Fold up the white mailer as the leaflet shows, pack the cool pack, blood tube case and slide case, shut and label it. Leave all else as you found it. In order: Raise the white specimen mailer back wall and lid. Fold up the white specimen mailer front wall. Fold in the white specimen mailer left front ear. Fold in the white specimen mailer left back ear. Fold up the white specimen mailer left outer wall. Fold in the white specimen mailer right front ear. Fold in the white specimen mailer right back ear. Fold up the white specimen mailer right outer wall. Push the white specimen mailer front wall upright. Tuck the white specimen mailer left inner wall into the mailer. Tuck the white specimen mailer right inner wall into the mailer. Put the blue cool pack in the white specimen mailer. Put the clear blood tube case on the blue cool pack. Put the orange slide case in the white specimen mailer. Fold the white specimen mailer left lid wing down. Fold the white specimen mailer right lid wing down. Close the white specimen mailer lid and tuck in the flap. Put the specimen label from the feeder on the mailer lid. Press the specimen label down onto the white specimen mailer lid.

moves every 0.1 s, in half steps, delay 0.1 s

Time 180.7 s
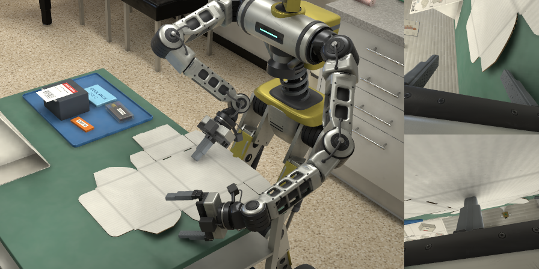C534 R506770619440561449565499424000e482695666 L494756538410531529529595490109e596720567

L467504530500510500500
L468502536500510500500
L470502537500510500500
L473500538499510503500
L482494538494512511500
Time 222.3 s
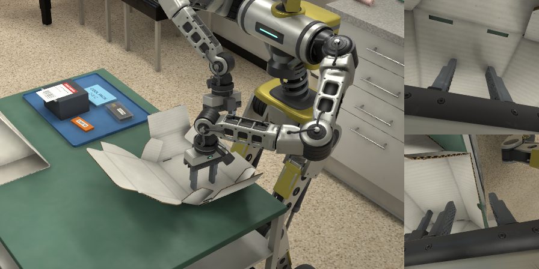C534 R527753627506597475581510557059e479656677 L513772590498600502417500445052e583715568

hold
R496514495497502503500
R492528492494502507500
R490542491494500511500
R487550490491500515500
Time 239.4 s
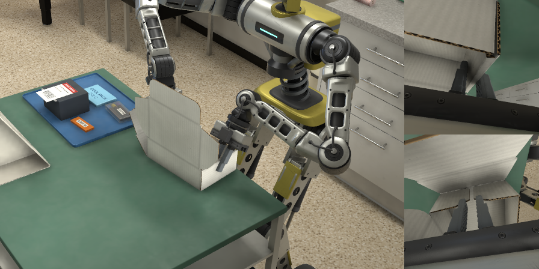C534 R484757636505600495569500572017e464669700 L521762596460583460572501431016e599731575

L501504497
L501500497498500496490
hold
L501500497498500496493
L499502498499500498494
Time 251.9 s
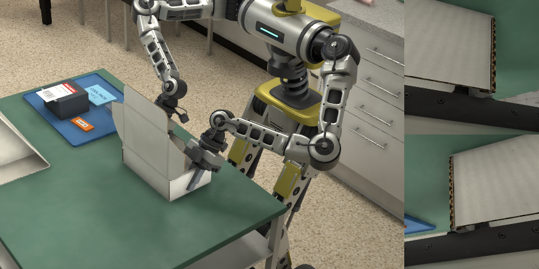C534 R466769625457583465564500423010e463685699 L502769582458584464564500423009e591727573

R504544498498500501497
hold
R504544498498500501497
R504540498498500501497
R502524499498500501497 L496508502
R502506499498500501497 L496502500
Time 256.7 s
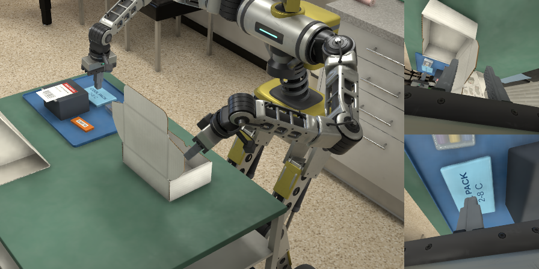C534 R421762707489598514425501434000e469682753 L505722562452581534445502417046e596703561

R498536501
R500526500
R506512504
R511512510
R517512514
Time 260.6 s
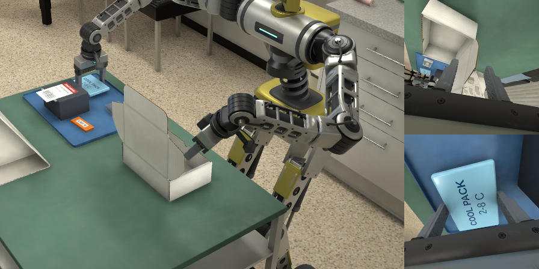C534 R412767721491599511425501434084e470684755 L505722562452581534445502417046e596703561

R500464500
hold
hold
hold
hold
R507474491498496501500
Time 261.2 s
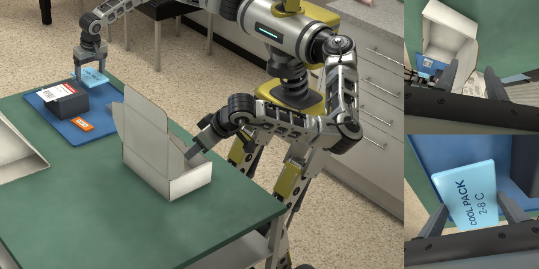C534 R412759721491599511425501434084e471683757 L505722562452581534445502417046e596703561

R516448478500490500500
R527428462500484500500
R538426447500478500500
R551446426500468500500
R563474409502458499500e489482479
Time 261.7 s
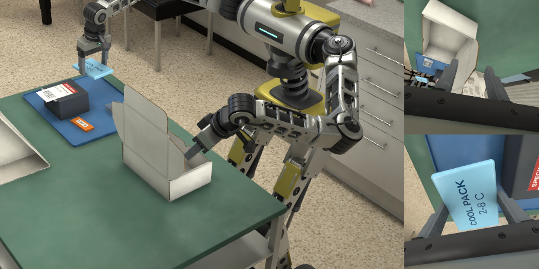C534 R418746713489599509433500426084e473680759 L505722562452581534445502417046e596703561

R570492400502452499500e482484469
R571496397499452498500e480486463
R574500398499452498500e478484455
R574500398499450498500e476484445
R573498397499450498500e476484434
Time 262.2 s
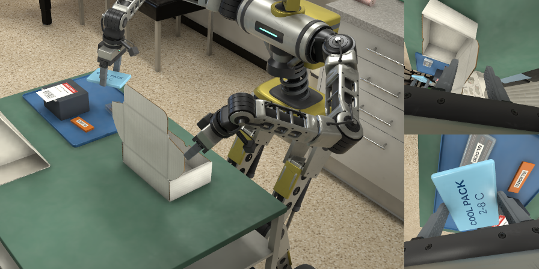C534 R436742686486599505471501404084e468676750 L505722562452581534445502417046e596703561

R573498397499450498500
R572500399500450500500
R574500398500452500500
R574498398497452499500e489486409
R572498399497452499500e495486408
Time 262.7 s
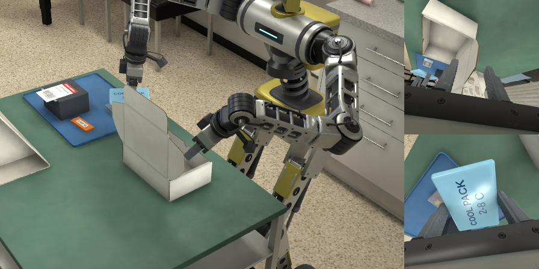C534 R456742658486599499517502402084e462673729 L505722562452581534445502417046e596704561

R568500401500456500500e501494402
R565504402500464500500e507500401
R559506405499474498500e514502402
R552506408497482499500
R547508408498488501500
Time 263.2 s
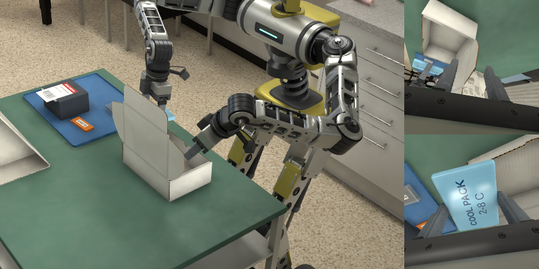C534 R474743631488599494552501415084e463671702 L505722562452581534445502417046e596703561

R545510408498490501500
R547510408500492500500
R544512411500492500500e546516415
R535530426498494501500e543520429
R524550444498494501500
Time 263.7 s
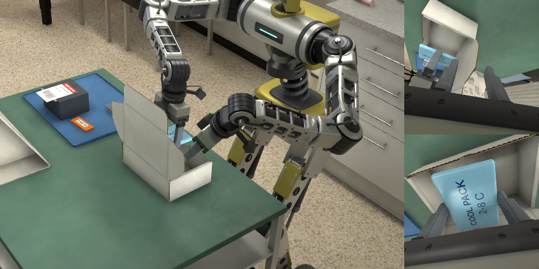C534 R487746606489599493560501420084e473676677 L505722562452581534445502417046e596703561

R508570468
R497580488
R492576497
R493564499
R496544500
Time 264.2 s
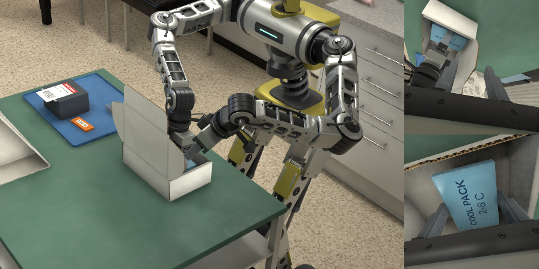C534 R490764598489599492562501422084e479687669 L505722562452581534445502417046e596703561

R498524501
R498510501
R500504500500500500512
Re501494497
hold
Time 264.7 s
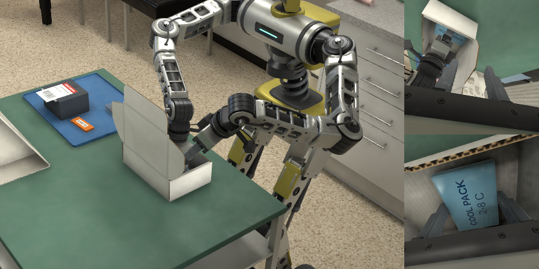C534 R489771598489599492562501422095e480692668 L505722562452581534445502417046e596703561

R500498500
hold
hold
hold
R503476503
R504448505
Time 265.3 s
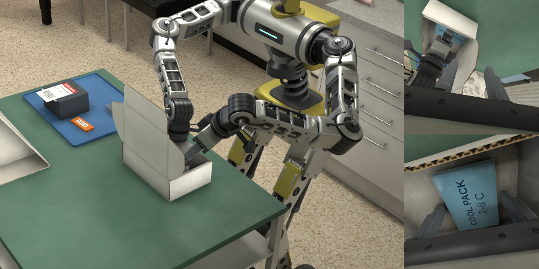C534 R489771598489599492562501422096e480691668 L505722562452581534445502417046e596704561

R507422506
R507412512e487442516
R494418535500492500500
R476434565500482500497
R458458588502476499500
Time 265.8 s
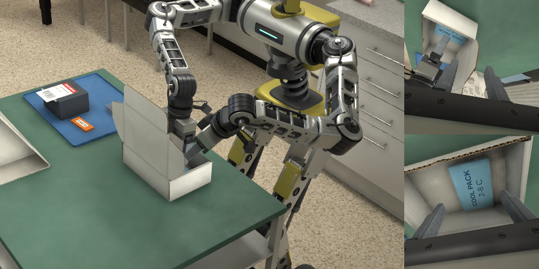C534 R490751602489599492564501423096e475678673 L505722562452581534445502417046e596704561

R446478602502470499500
R442488608502468499500e453488618
R441490611502464499497e464492623
R438492609504454498500e475496624
R437496606504446498500e487502621
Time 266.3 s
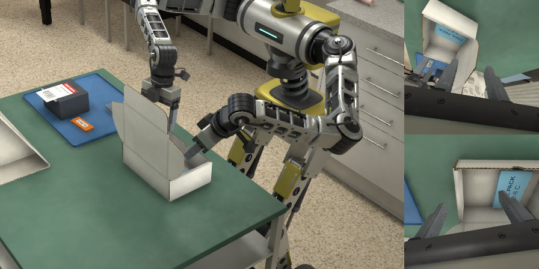C534 R476744629492599489583501444090e463673703 L505722562452581534445502417046e596703561

R441498595504440498500
R443500586502436499495
R445502580502434499500
R447502579504436498500
R447502579504436500500
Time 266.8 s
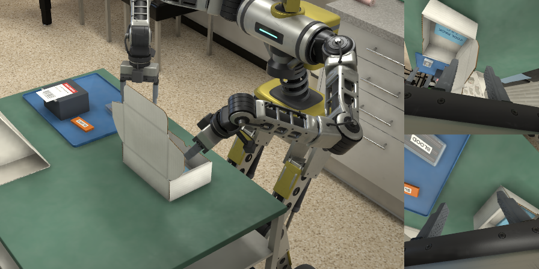C534 R461743654499599488600500497085e462676732 L505722562452581534445502417046e596704561

R445508580503436501497e517508560
R447522579502444499500e518512556
R451536573500456500500e516514541
R460542559501470502500e511516530
R473536542501482502500e508514518 Le498502501
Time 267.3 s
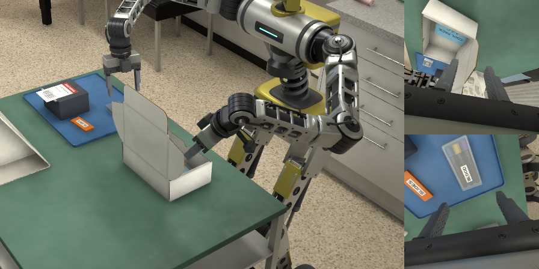C534 R447747675506599490588500548082e467679748 L505722562452581534445502417046e596703561

R486522523501490502500e503506507
hold
hold
hold
R499516498
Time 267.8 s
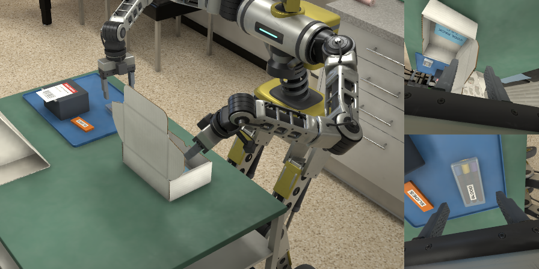C534 R443752681506599491583500556082e468681750 L505722562452581534445502417046e596704561

R497536499
R498552501
R500558500500498500500
R502554499
R502544499
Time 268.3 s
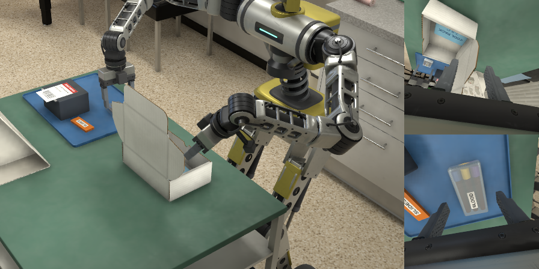C534 R442762681506599492582500557082e467684748 L505722562452581534445502417046e596704561

R499532498
R499522498500500500500
R500512500
R500504500
hold
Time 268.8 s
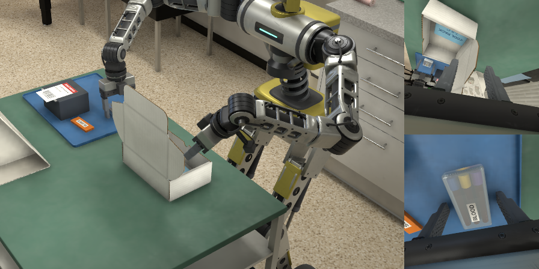C534 R443771681506599492582500557082e466687746 L505722562452581534445502417046e596704561

R500500500500500500467
hold
hold
hold
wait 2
R500496500500500500490
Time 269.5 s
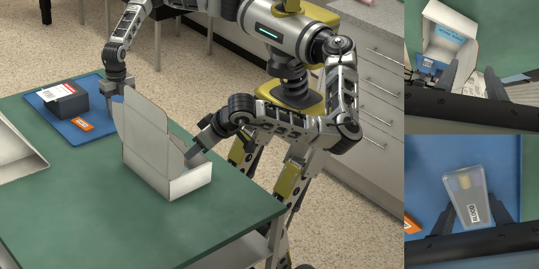C534 R443771681506599492582500557055e466687746 L505722562452581534445502417046e596704561

R500482500
R500464500
R500450500e503480512
R500446500e506480508
R502464499e502488506
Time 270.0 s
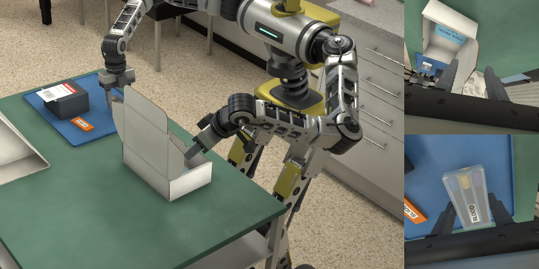C534 R442762681506599492582500557055e466685748 L505722562452581534445502417046e596704561

hold
hold
hold
R506476489500504500500
R513448475500510500500
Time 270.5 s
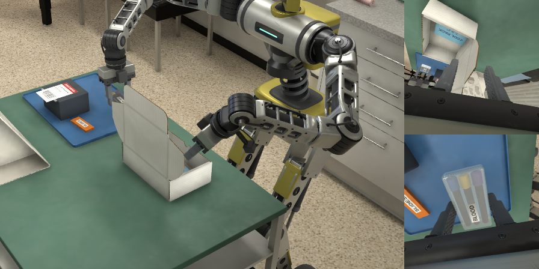C534 R443759681506599492583500556055e467683748 L505722562452581534445502417046e596704561

R526428458500520500500
R534424444500534500500
R540446432500548500500e487472460
R543474429500560500500
R543492429500566500500
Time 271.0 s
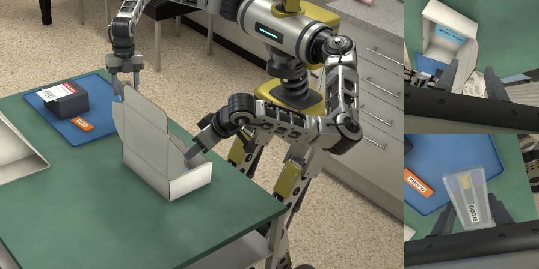C534 R451743667503600490596500528055e465678743 L505722562452581534445502417046e596704561

R544498431500568500500
R544500431499568498500
R544498431499568498500e491486430
R544498431500568500500e496484419
R546500426500566500500e500484415
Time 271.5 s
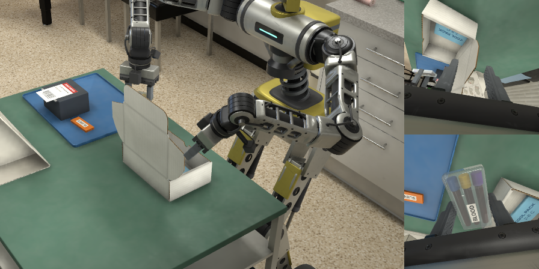C534 R463742647497600491594500466055e461674725 L505722562452581534445502417046e596704561

R551504417500560500500e506490404
R554504407498550501500e514494396
R555508404498534501500e522500395
R551510406500518500500
R549510407500512500500
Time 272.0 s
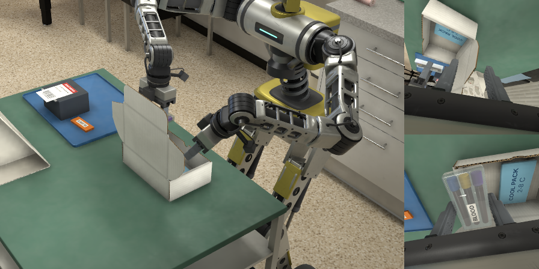C534 R477744623493600494570500429055e464672698 L505722562452581534445502417046e596704561

R549512407498510501500
R548518409498508501500
R541528419498506501500e549522422
R522552445e536534447
R504576474498502501500e520542472
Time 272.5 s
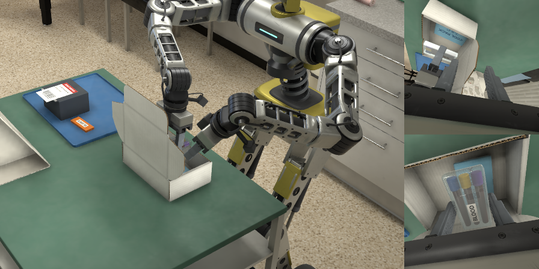C534 R490749600492600494564500423055e476677673 L505722562452581534445502417046e596704561

R494582492
R492570497
R497548497
R498526501
R498510501
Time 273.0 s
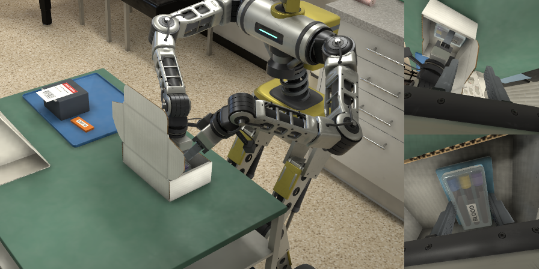C534 R489767597492599494564500423055e480688668 L505722562452581534445502417046e596704561

R498504501500500500512
hold
hold
hold
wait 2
R503476503
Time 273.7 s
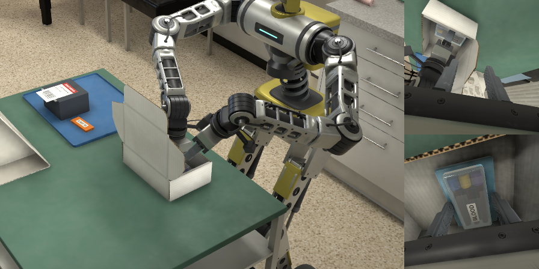C534 R489768597492599494564500423067e480689668 L505722562452581534445502417046e596704561

R507448506
R508424509
R508416518500502500500e485446520
R488428547500512500500e471442543
R465450576502520499500
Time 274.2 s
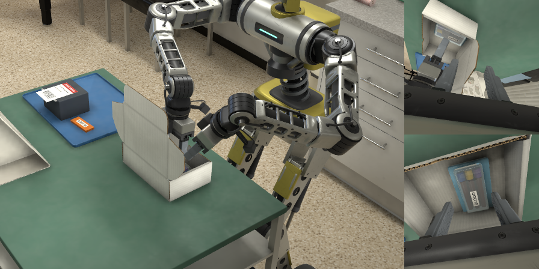C534 R490751601492599493562500422067e477680671 L505722562452581534445502417046e596704561

R449470598501528497500
R440482604500532500497
R437488606502534499500e461480602
R431490602502538499500e470486598
R419494590502546499500e479490592
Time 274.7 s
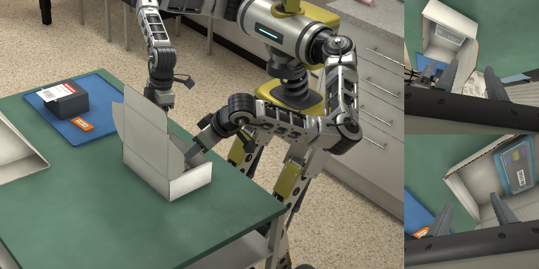C534 R475744628491599496538500408064e465672695 L505722562452581534445502417046e596704561

R407498577502556499500
R401498563502560499500
R400500550503562501497
R399502544501562502500
R399500544501562502500
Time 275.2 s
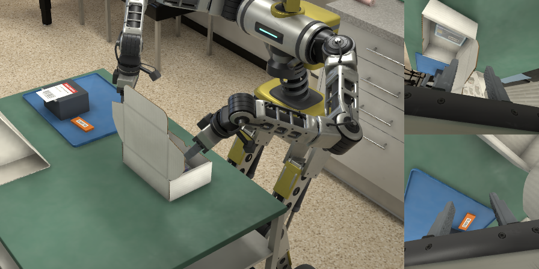C534 R450743645490600502485500401061e461672714 L505722562452581534445502417046e596704561

R399502544501562502500e500504509
R401508543501560502500e499506498
R408522540501550502500e498520494
R419538535500538500500e497530488
R438542527500526500500e499524483
